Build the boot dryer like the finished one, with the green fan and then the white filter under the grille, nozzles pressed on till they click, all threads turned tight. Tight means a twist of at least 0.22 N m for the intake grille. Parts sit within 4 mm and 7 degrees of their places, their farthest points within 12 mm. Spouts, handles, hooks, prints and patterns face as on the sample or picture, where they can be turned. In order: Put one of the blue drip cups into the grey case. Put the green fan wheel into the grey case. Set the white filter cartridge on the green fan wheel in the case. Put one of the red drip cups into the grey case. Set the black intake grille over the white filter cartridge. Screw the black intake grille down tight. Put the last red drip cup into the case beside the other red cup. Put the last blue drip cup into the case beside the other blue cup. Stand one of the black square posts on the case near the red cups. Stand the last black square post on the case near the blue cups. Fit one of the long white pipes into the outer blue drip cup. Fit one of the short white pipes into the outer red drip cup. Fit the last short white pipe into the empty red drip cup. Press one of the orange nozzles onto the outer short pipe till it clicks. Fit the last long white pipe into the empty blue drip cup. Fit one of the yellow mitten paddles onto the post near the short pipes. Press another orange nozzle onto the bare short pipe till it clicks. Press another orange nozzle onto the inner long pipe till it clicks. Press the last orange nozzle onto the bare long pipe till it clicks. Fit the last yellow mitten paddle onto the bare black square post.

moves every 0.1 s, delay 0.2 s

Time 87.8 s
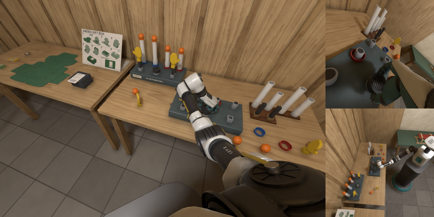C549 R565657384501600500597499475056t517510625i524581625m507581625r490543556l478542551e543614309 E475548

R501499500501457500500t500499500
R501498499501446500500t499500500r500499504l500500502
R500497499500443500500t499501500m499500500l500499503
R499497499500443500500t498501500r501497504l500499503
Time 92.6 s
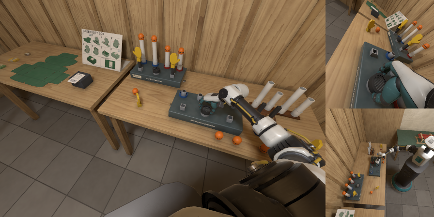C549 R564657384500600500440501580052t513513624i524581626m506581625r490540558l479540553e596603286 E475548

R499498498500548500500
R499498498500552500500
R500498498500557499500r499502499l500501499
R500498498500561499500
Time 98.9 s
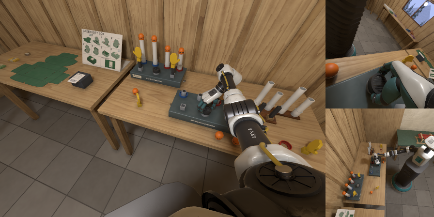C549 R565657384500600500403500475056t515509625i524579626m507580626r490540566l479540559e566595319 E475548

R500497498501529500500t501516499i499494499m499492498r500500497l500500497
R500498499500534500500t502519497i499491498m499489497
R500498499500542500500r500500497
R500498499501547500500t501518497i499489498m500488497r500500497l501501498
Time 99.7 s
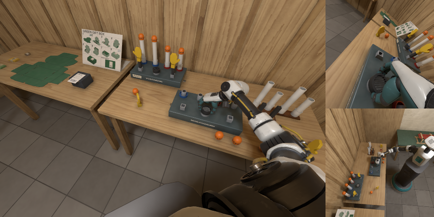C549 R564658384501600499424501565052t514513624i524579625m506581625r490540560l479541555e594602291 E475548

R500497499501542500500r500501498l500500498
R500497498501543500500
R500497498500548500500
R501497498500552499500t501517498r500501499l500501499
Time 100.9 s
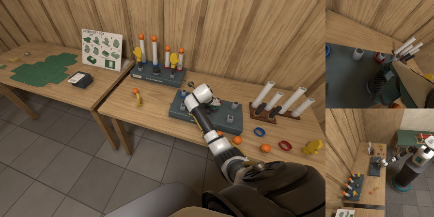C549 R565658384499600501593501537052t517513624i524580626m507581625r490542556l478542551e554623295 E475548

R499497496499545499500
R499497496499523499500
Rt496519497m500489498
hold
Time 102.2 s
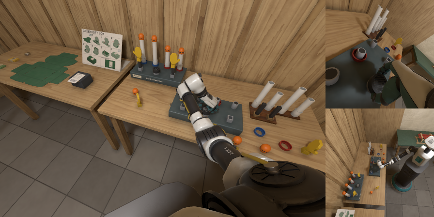C549 R565658385499600501597501477052t515512624i524578625m507580625r489542556l478542551e543615309 E475548

R500498499500500500500
hold
hold
hold
R498497496499501500500t499517498i499492499m500490498
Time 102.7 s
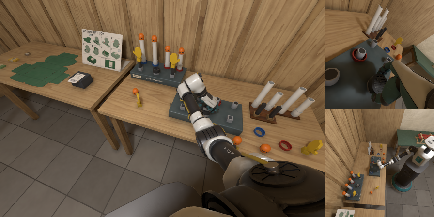C549 R566658385499600501597501476052t514512624i524578625m507580625r489542556l478542551e543614309 E475548

R498497495499502499500t500508499i500496499m500496499
R497497495499501499500t500499500i500501500m500501500
R498497495499495500500t499497500i499503500m500503500
R498497496499478500500t499496500i499504500m500504500
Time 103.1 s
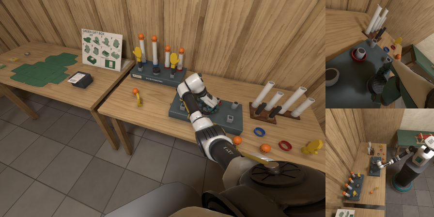C549 R565658384500600501597500475054t515511624i525579625m507581626r489542556l478542551e543614309 E475548

R499498497500459500500
R500499498500447500500
R500498499500443500500i500501500
R500498500500442500500
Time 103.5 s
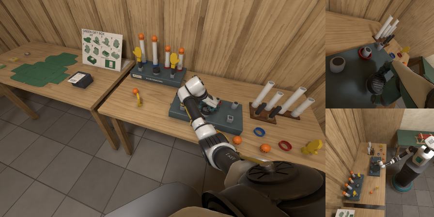C549 R565658384500600500598500518061t514508624i524584625m507585626r489542556l478542551e550622300 E475548

R499498500501443500500
R499498499501443500500i500499500
R498498499500443500500t501501500i500501500m499500500r500500503l501498502
R499498499500443500500l501498503
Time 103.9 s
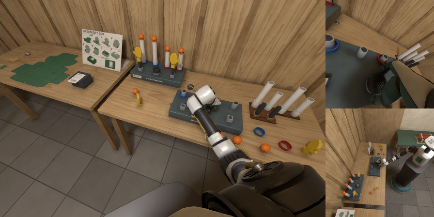C549 R565658384500600500560500580062t514507624i524584625m507585626r489542556l478542551e569624287 E475548

R499498499500444501500r500500503
R499498499500447501500
R499498500500451501500r500500502l500500502
R499498500500455501500r500499501
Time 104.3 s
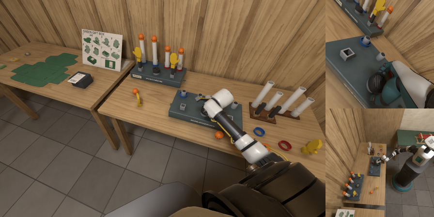C549 R564658384501600500491500600062t515508624i524586625m506585626r490542560l479540554e590612283 E475548

R500498500500457501500r500499501
R501497500500459501500
R501498500500459500500r500499501
R500498500500458500500r500500502l501500501
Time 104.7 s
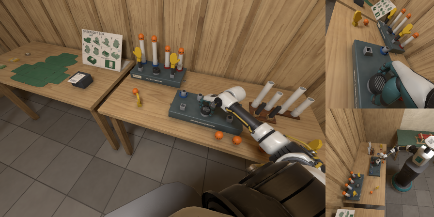C549 R564658384501600500439500579062t515508624i524585625m506585626r490541561l478540556e596602288 E475548

R499498500500455500500r500500502
R498498499500453500500r500500501
R498498499500451500500
R497498498500458500500r500499501l500500501
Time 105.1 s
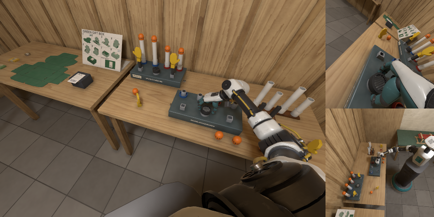C549 R565658384501600500406500534062t515508624i524585625m506585626r490541563l479540557e587602299 E475548

R498498498499469500500r500500502l500500502
R499498498499477499500t500501500r500500502
R500498498500481499500r500500502
R500498498500481499500l500499501
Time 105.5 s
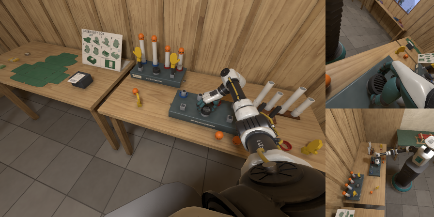C549 R565658384500600500401500490062t515508624i524585625m506585626r490541565l478540558e572599313 E475548

R500498497500482499500
R498497497500487500500
hold
R499497496
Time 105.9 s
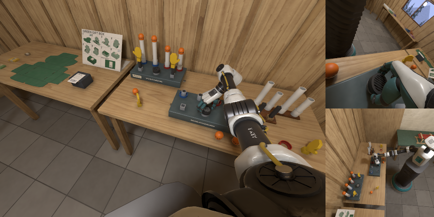C549 R565658384500600500405500468061t515509624i524585625m506585626r490540566l478539559e562590323 E475548

hold
hold
hold
hold
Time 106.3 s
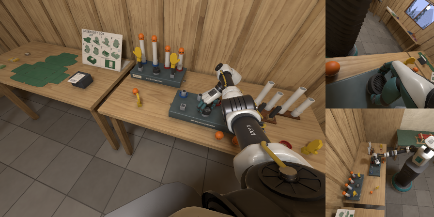C549 R565658384500600500406500466061t515509624i524585625m506585626r490540566l478539560e562590324 E475548

R499498497500502500500t500505500i500495500m500495500
R499498497500503500500
R499497497500504500500t501500500i500495500m500495500
R499497497500506500500t501499500i500495500m500498500
R500498497501513499500i500495500m500500499
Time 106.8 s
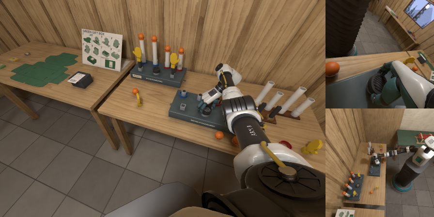C549 R565658384500600500405500469056t514510624i524581625m506581626r490540566l478539560e563591322 E475548

R500498497501521499500t500506500i500499500m500498499
R500498497501526500500t501513500i499496500m500494499r500500498l501501498
R500497498500528501500t501519498i499492499m500490498r500500497
R500498499500533501500t502518498i499491499l501501497
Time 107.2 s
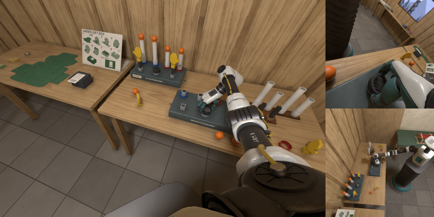C549 R565658384501600500401501487054t515511624i524580625m506581625r490540566l478539559e573600312 E475548

R500498499500541500500t502518498i499489499m500488498r500500497
R500498499501547500500r500500497l501500498
R500498498501547500500l500500498
R500498498501544500500r500500497l500500498
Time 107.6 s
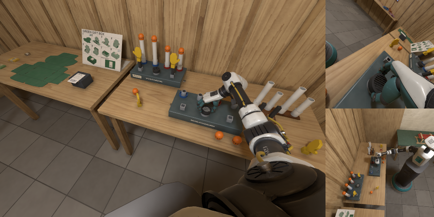C549 R565658384501600499405501532052t515513625i524579626m507581625r490540562l479540556e588602298 E475548

R500498499501543500500
R500498499501542500500m499487497r500501497l500501498
R500498499501542500500
R500498498501543500500
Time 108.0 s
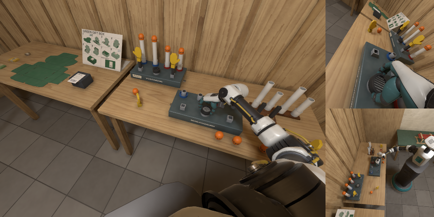C549 R564658384500600500438501578052t514513625i524579626m507581626r490540559l479540554e596603287 E475548

R500498498500547500500r500501498l500501498
R501498498500552500500
R501498498500557499500
R501498498500561499500i498488498r499501499
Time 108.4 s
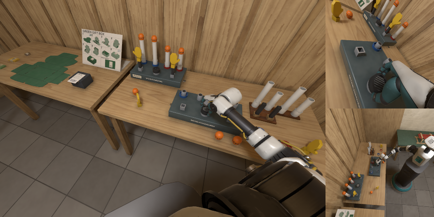C549 R564658384499600500490500599052t515514625i524580626m506581626r490542557l478541552e589613282 E475548

R501498497500563499500
R501498497500564499500
R500498497499564499500
R500498496499564499500
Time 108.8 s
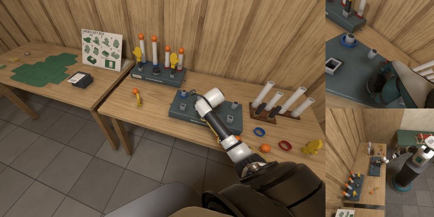C549 R565658384499600500562500578052t517513625i524580626m506581626r490542556l478542551e565624288 E475548

R500498496499563499500t497517497r500501500
R499498496499563499500
R499497496499547499500
R498497496499525499500t496519497i499490499m500490498
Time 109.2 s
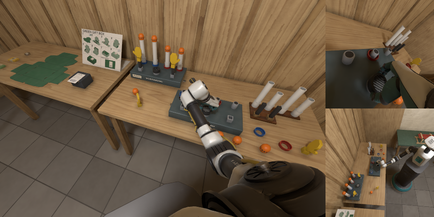C549 R565658384499600501600501508052t518512625i524579625m506580625r490543556l478542551e547619304 E475548

hold
hold
R499497498500500500500
hold
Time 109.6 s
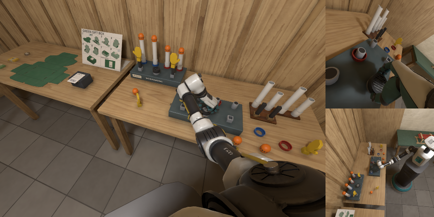C549 R565658384500600501597500477052t517512625i524579626m507580625r490543556l478542551e543615308 E475548

hold
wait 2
R499498498500500500500
hold
hold
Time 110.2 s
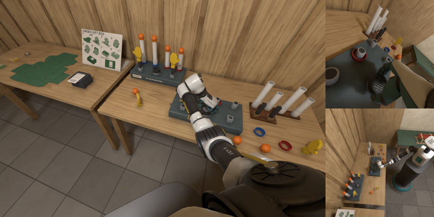C549 R565658385500600502597501476052t516512624i524579626m506580625r490543556l478542551e543615309 E475548

hold
R499498497499501500500t498511499i499494500m500493499
R498497496t500502500i500499500m500499500
R498497495t500498500i500502500m500502500
R498498496499495500500t500497500i500504500m500504500
R499498497499478500500t499496500i500504500m500504500
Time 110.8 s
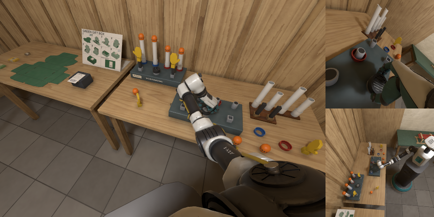C549 R565658384500600501597500475055t517511625i525580626m507581626r490543556l478542551e543615309 E475548

R499498498499459500500
R500498499500447499500t500499500
R500498499500443499500i499501500r500498502l500499502
R500498499500443500500t499501500r500498504l500498504
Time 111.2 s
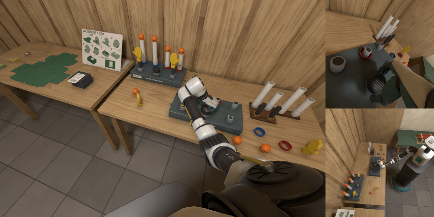C549 R565658384500600500598500518062t516507625i525584626m507585626r490543556l478542551e550622300 E475548

R499498499500443500500r500499503l500499503
R499498499500443500500t499501500r500499506l501499505
R499498499500443501500
R499498500500443501500r500499505l501499504
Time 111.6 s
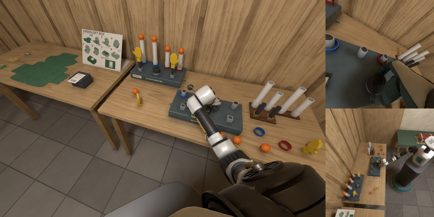C549 R565658384501600499560500580062t515508625i524585626m507585626r490541560l478540555e568624287 E475548

R499498500500444501500r500500502
R499498499500448501500
R499498499500451501500
R499498500500455501500
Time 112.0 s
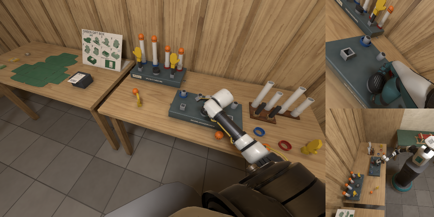C549 R564658384501600499491501600062t515508625i524585626m507586626r490540565l479539559e590612283 E475548

R500498501500458501500
R501497501500459501500m500498499
R501498500500459501500r500500501
R500498500500458500500m500500499
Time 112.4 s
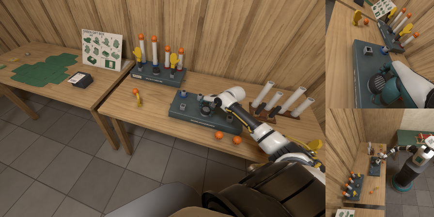C549 R564658384501600500439501579061t515508625i524585626m507585626r490540565l479539559e596603288 E475548

R499498499500456500500
R498498499500452500500m500500501
R498498499500451500500m500500501
R497498499500459501500
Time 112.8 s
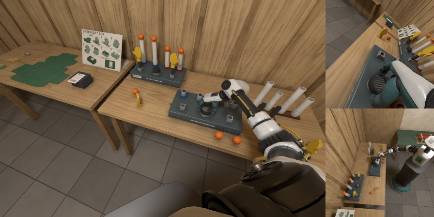C549 R565658384501600500406501534062t515508625i524585626m506585625r490540566l479539559e587602299 E475548

R498498498500470500500
R499498497500479499500l500500501
R500498497500482499500
R500497498500482499500
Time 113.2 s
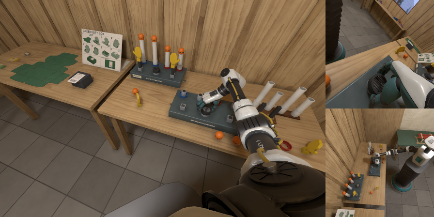C549 R564658384500600500400500490061t515508625i524585626m506585626r490540566l478539559e573599312 E475548

R500498498500482499500
R499497498500486499500
R498497497
hold
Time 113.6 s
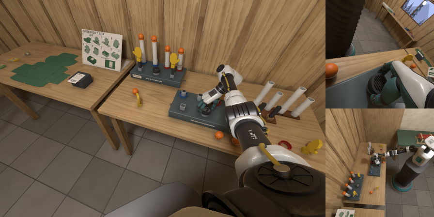C549 R565658384500600500405500469061t515508625i524585626m506585626r490540566l478539560e563591322 E475548

R500498496500500500500
R500497496500500500500
R499497497
hold
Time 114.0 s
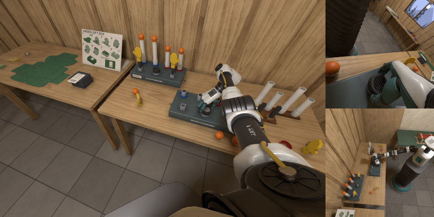C549 R565658384500600500406500467061t515508625i524585626m506585626r490540566l478539560e561589324 E475548

hold
R499497497500501500500t500504500i500497500m500495500
R499497497500503500500
R499497497500504500500t500504500i500496500m500495500
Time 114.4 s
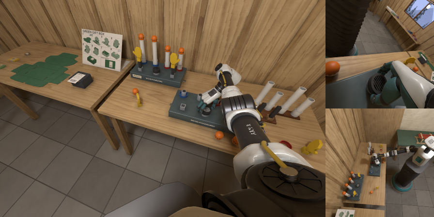C549 R565658384500600500406500467060t515509625i524584626m506584626r490540566l478539560e561589324 E475548

R499498496500506500500t500499500i500496500m500494500
R500498497501513500500i500496500m500499500
R500498497501520500500t500501500i500500499
R501498496501526500500t501509499i500498499m500497498r500500499l501500499
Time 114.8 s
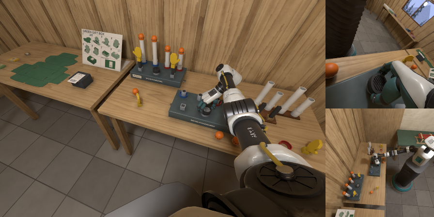C549 R565658384500600500403500476056t515509625i524580626m507580626r490540566l478539560e566594319 E475548

R500498497500527500500t501516499i499494499m500492498r500500497l501500497
R500498498500532500500t501519497i499491499m499489497
R500498499500539500500t502517498i499491499r500500497l501500497
R500498498501546500500t502518498i499490499m499487498r500500497l501501497
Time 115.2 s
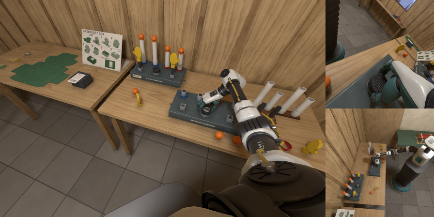C549 R565658384501600500400501510053t514512624i524580625m507581625r490540563l479539557e579602307 E475548

R500498498501547500500i499489499
R500498498501545501500r500500497l500500498
R500498499501543501500r500501497l500500498
R500498499501542500500
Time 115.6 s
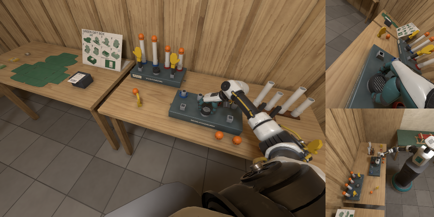C549 R564658384501600500422501563052t514513624i524580625m506581626r490540560l479540554e594602292 E475548

R500498499500542500500
R500498498500543500500r500501498l500501498
R500498498500547500500
R501498498501551499500
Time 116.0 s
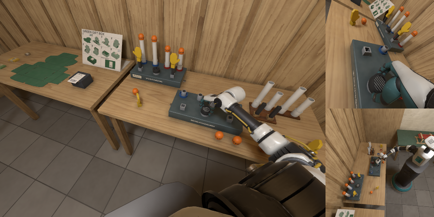C549 R564658384499600499466500594052t514513624i524580625m506581626r490541558l479540552e594606284 E475548

R501498498500556499500m500486497r499501499l500501499
R501498498500560499500
R501498497500562499500
R500498497500564499500
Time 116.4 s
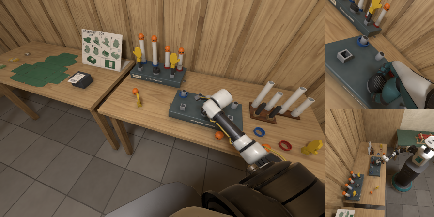C549 R564658384499600500533500594052t516513624i524580625m506581626r490542556l478541551e579620283 E475548

R500498497499564499500
R500498497499564499500t498517498r500501500
R500498496499564499500
R500498496499564499500
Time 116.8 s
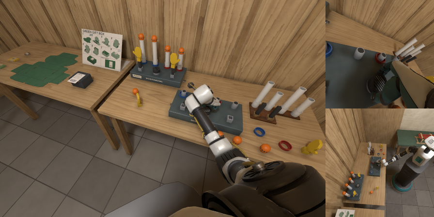C549 R565658385499600501591501540052t517513625i524580625m506580626r490543556l478542551e555624294 E475548

R499498496499550499500
R498497496498528499500t497519497i499490499m500489497
hold
hold
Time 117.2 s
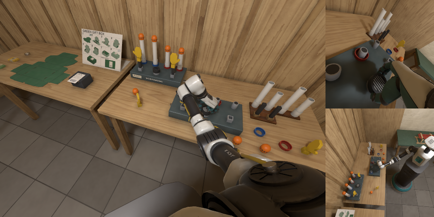C549 R565658384500600501597500478052t517512625i524579625m507579626r490543556l478542551e543615308 E475548

R499497498500500500500
hold
hold
hold
